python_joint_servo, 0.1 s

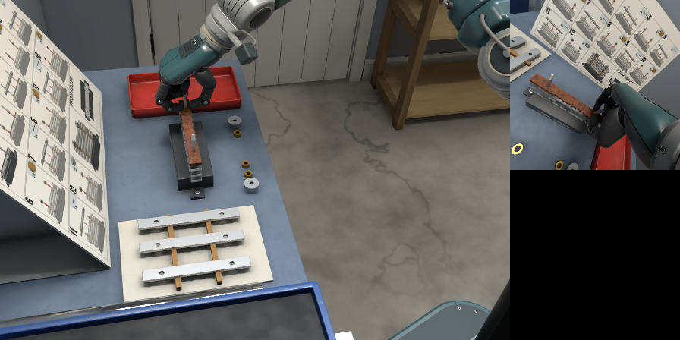R joints 40 109 -51 108 80 -45 36, 425 -528 72, 0 0 -100, 92 -39 0, 2, tips 18 34 106, 19 58 108, 6 44 68, -10 40 61, -21 40 55. Torso joints 555. Camera 825 211 782, -42 -56 -72, -82 57 5
arm.servo_j([0.701, 1.903, -0.891, 1.878, 1.388, -0.779, 0.635])
arm.gripper.move(0.002)
arm.move_thumb(0.018, 0.034, 0.106)
arm.move_index(0.019, 0.058, 0.108)
arm.move_middle(0.006, 0.044, 0.068)
arm.move_ring(-0.010, 0.040, 0.061)
arm.move_little(-0.021, 0.040, 0.055)
torso.move(0.555)

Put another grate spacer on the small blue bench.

arm.servo_j([0.701, 1.903, -0.893, 1.881, 1.386, -0.778, 0.637])
arm.gripper.move(0.000)
arm.move_thumb(0.019, 0.039, 0.103)
arm.move_index(0.020, 0.050, 0.104)
arm.move_middle(0.006, 0.043, 0.066)
arm.move_ring(-0.010, 0.040, 0.059)
arm.move_little(-0.021, 0.040, 0.054)
